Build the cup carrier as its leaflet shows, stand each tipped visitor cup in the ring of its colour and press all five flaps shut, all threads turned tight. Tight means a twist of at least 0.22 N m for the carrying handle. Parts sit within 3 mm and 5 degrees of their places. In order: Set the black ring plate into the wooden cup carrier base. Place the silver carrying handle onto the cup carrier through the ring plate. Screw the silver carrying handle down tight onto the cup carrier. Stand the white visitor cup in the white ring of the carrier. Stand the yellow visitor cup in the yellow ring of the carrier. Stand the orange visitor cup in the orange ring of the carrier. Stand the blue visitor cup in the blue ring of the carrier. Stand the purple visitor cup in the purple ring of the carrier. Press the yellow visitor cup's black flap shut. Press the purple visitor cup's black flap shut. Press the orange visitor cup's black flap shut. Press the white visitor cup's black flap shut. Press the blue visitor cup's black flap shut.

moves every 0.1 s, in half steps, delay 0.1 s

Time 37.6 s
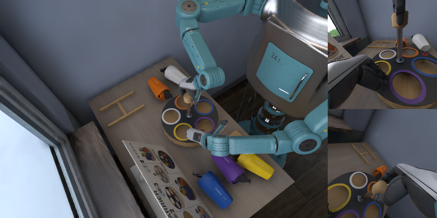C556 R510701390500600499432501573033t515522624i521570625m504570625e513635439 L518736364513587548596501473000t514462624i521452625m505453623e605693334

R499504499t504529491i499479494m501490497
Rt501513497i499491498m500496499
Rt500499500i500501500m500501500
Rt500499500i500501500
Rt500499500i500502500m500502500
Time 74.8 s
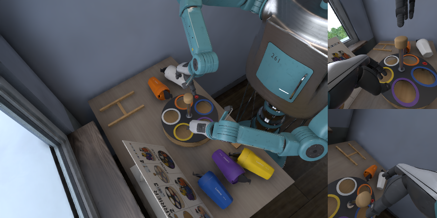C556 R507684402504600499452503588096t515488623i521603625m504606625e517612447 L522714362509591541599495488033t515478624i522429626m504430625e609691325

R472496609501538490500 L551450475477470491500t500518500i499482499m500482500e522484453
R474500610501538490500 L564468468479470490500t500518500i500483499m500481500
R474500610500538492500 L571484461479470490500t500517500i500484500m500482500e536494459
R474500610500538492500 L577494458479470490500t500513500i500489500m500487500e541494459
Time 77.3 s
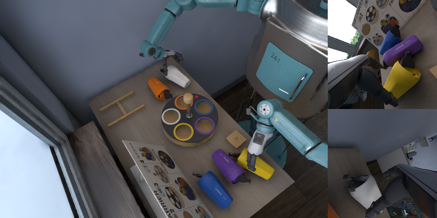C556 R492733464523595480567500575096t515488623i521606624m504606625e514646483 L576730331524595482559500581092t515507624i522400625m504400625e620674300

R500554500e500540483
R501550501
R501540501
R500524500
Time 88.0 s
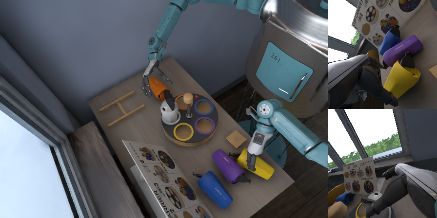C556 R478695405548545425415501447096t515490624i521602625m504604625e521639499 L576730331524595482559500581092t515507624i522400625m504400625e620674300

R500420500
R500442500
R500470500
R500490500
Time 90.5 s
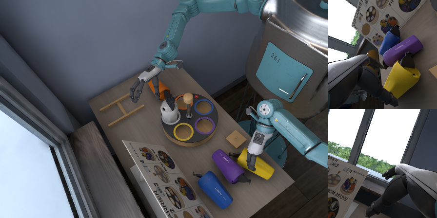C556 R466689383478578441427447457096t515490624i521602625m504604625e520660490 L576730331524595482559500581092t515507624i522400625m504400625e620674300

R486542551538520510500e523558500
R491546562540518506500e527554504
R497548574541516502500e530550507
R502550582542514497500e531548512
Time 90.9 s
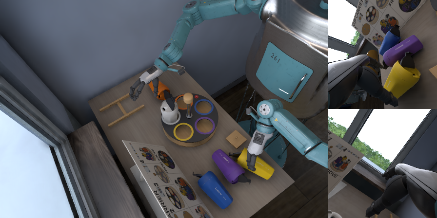C556 R463699396466589468424455454096t515490624i521602625m504604625e526672491 L576730331524595482559500581092t515507624i522400625m504400625e620674300

R507550586541512493500e531544512
R512548586540510489500e534540512
R515544586538508488500e534534512
R521540581534506486500e531530512
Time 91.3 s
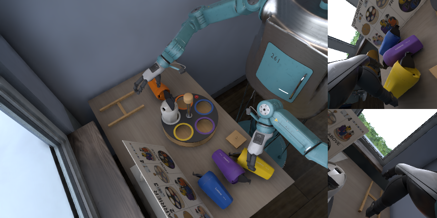C556 R465710416471596498418474449096t515490624i521602625m504604625e533680494 L576730331524595482559500581092t515507624i522400625m504400625e620674300

R521534575530504487500e527524513
R521528567526502486500e524520510
R519520554521502487500e520516509
R517516543516502490500e516512507
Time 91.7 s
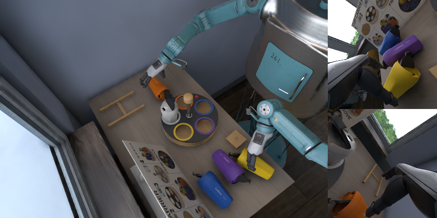C556 R470716432480596518415493448096t515490624i521602625m504604625e538685497 L576730331524595482559500581092t515507624i522400625m504400625e620674300

R511512531511502494500e511508506
R506506517507500496500e507504501
hold
R500500500
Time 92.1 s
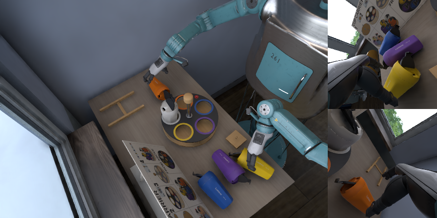C556 R472718438484595525415500448096t515490624i521602625m504604625e540686498 L576730331524595482559500581092t515507624i522400625m504400625e620674300

hold
hold
L501522501
L501544501
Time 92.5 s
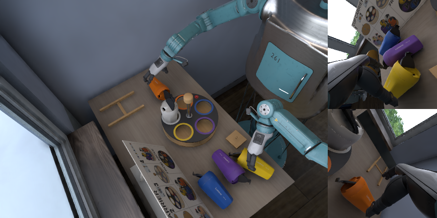C556 R472719438485595525415500448096t515490624i521602625m504604625e540686498 L576732331524595482559500581092t515507624i522400625m504400625e620675301

L500556500
L500556500
L500548500
L500536500e500508506
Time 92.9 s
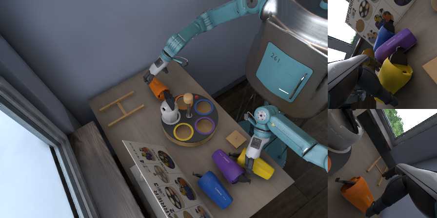C556 R472719438485595525415500448096t515490624i521602625m504604625e540686498 L576743331524595482559500581092t515507624i522400625m504400625e622680303

L500520500
hold
hold
Lt500497500i500503500m500503500
Lt500492500i500508500m500508500
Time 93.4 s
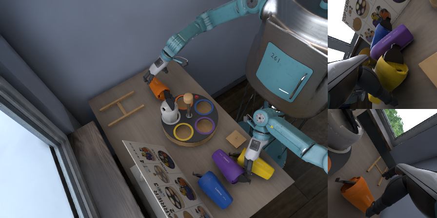C556 R472718438485595525415500448096t515490624i521602625m504604625e540686498 L576746331524595482559500581091t515506624i522401626m504401625e621680304

Lt500489500i500512500m500512500
Lt500489500i500511500m500512500
Lt500494500i500504500m500505500
Lt501494501i499503501m500501500
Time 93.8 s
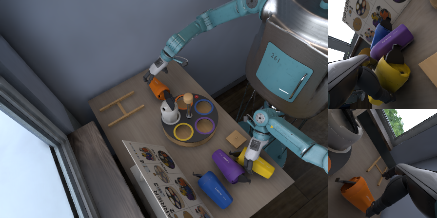C556 R472719438485595525415500448096t515490624i521602625m504604625e540686498 L576746331524595482559500581073t515498624i521411625m504411625e621680304

Lt501479500i499511500m500505499
Lt502466497i499521499m500510499
L500498500t503463496i500523498m500512499
L500484500t503462495i500523498m501513499
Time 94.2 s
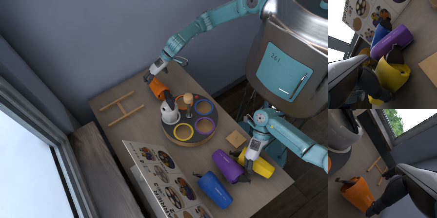C556 R472719438485595525415500448096t515490624i521602625m504604625e540686498 L576746331524595482559500581069t515496625i521412626m504411625e621680304

L500468500
L500458500t502463494
L500454500
L499456499
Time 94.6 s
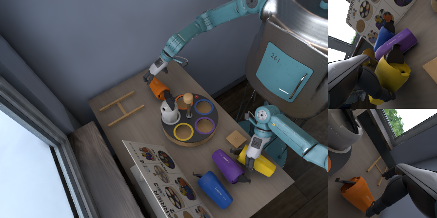C556 R472719438485595525415500448096t515490624i521602625m504604625e540686498 L576738331524596482559500581068t515495625i522413626m505412625e621677302

L499466499
L500480500
hold
hold
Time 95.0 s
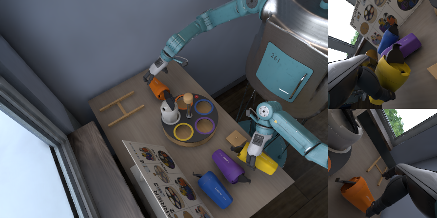C556 R472719438485595525415500448096t515490624i521602625m504604625e540686498 L576733331524596482559500581068t515495625i522413626m505412625e621676301

hold
L496476501507502504500
L491450503514504511500e511472477
L487424504520506517500e520460469
L484408507524506521500e527456465
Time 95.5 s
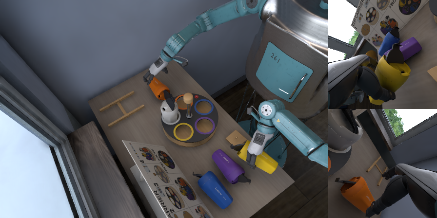C556 R472719438485595525415500448096t515490624i521602625m504604625e540686498 L574727332518598488561498579068t515495625i522413626m505412625e623671297

L479402510527506524500e530456468
L473408513528508526500e530462473
L462420515527508527500e521472482
L452436519528508526500e513482490
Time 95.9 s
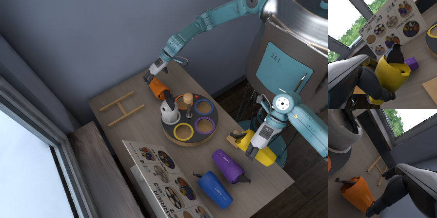C556 R472718438485595525415500448096t515490624i521602625m504604625e540686498 L569707335500600507566494575068t515495625i522413626m505412625e629663291

L438456528527508524500e500496497
L428474535528508526500e490508507
L416488540528506526500e482520513
L409498542528506526500e476524518
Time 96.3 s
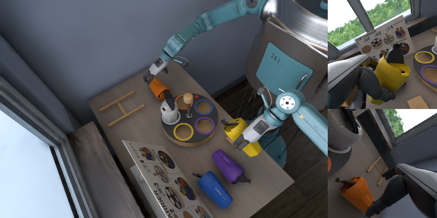C556 R472719438485595525415500448096t515490624i521602625m504604625e540686498 L554699342483595528571492570068t515495625i522413626m505412625e627664292

L408502543527508527500
L408504543527508527500
L406504545528506528500
L406504545528506528500
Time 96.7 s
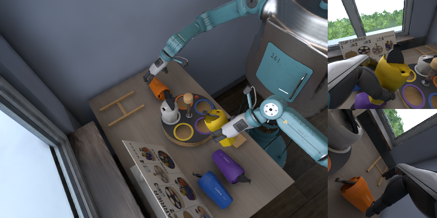C556 R472718438485595526415500448096t515490624i521602625m504604625e540686498 L534698352469583547576492564068t515495625i522413626m505412625e621671298

L409508545528506526500e469536539
L411514543528508526500e469536542
L418528539528508528500e476544547
L428544535527506527500
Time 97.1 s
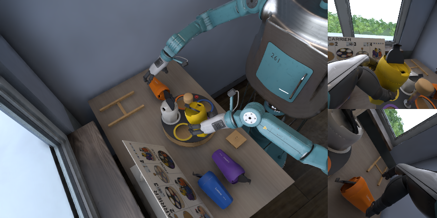C556 R472719438485595526415500448096t515490624i521602625m504604625e540686498 L514700362458564565581494558068t515495625i522413626m505412625e615679307

L443566528527506524500
L459582521524504521500
L480580511515502516500
L494560506t504463494m499513498
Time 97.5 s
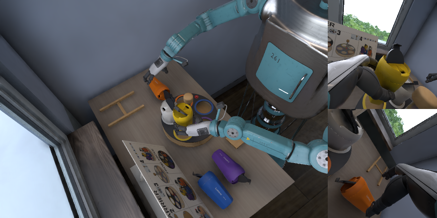C556 R472719438485595526415500448096t515490624i521602625m504604625e540686498 L503713367452544576584498554068t514495625i522413626m505412625e613689317

L500532503
L500512503500500500500
hold
hold
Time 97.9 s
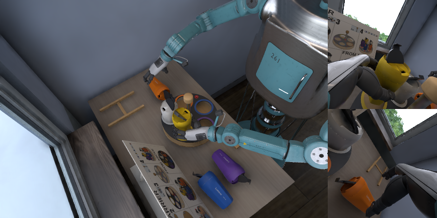C556 R472718438485595525415500448096t515490624i521602625m504604625e540686498 L502719368451542577584499554068t515495625i521413626m504412625e614691319

L500516500
L501534501
L501546501
L500544500
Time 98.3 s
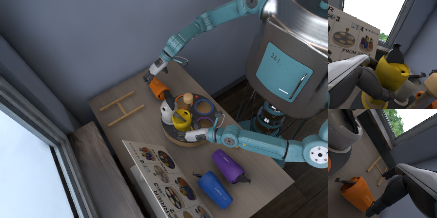C556 R472719438485595525415500448096t515490624i521602625m504604625e540686498 L502723368451542577584499554068t515495625i521413626m504412625e613692322

L500538500
L500532500
L501526499
L500520500t502472497i500518499m500509499
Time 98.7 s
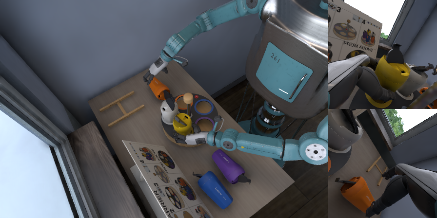C556 R472719438485595525415500448096t515490624i521602625m504604625e540686498 L502732368451542577584499554068t515495625i521413626m504412625e613694325

Lt501491500i500506500m500503500
L500504500t500501500i500499500m500499500
L500504500501500499500i500498500m500498500
L500502500t499501500i500498500m500498500
